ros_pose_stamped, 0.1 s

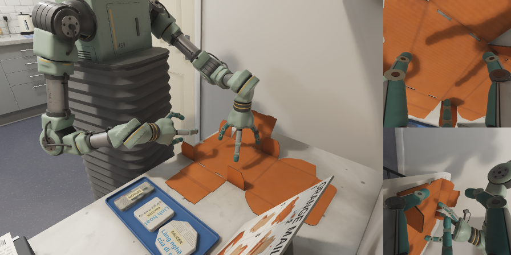R 339 -17 101, 25 91 -34, 37 23 90, 79, tips 0 -47 147, 41 24 147, -41 24 147. L 532 40 55, -1 0 -100, 72 70 0, 142, tips 0 82 147, 71 -41 147, -71 -41 147. Base. Camera 727 -672 538, -42 76 -49, 88 48 -1
right_pose: {position: {x: 0.3391, y: -0.0174, z: 0.1007}, orientation: {x: -0.231, y: -0.785, z: -0.575, w: 0.008}}
right_gripper: {position: 0.0788}
right_thumb: {thumb_x: 0.0000, thumb_y: -0.0474, thumb_z: 0.1466}
right_index: {index_x: 0.0411, index_y: 0.0239, index_z: 0.1466}
right_middle: {middle_x: -0.0406, middle_y: 0.0238, middle_z: 0.1468}
left_pose: {position: {x: 0.5318, y: 0.0405, z: 0.0553}, orientation: {x: -0.388, y: -0.922, z: 0.001, w: 0.002}}
left_gripper: {position: 0.1421}
left_thumb: {thumb_x: 0.0000, thumb_y: 0.0824, thumb_z: 0.1466}
left_index: {index_x: 0.0707, index_y: -0.0413, index_z: 0.1469}
left_middle: {middle_x: -0.0709, middle_y: -0.0410, middle_z: 0.1466}
base: {forward: 0.0000, left: 0.0000, turn_left: 0.000}

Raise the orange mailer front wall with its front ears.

right_pose: {position: {x: 0.3390, y: -0.0175, z: 0.1008}, orientation: {x: -0.231, y: -0.785, z: -0.575, w: 0.008}}
right_gripper: {position: 0.0793}
right_thumb: {thumb_x: 0.0000, thumb_y: -0.0475, thumb_z: 0.1469}
right_index: {index_x: 0.0415, index_y: 0.0240, index_z: 0.1467}
right_middle: {middle_x: -0.0409, middle_y: 0.0241, middle_z: 0.1468}
left_pose: {position: {x: 0.5317, y: 0.0404, z: 0.0222}, orientation: {x: -0.388, y: -0.921, z: 0.000, w: 0.001}}
left_thumb: {thumb_x: 0.0000, thumb_y: 0.0823, thumb_z: 0.1466}
left_index: {index_x: 0.0706, index_y: -0.0413, index_z: 0.1470}
left_middle: {middle_x: -0.0709, middle_y: -0.0413, middle_z: 0.1471}
base: {forward: 0.0001, left: 0.0000, turn_left: 0.000}
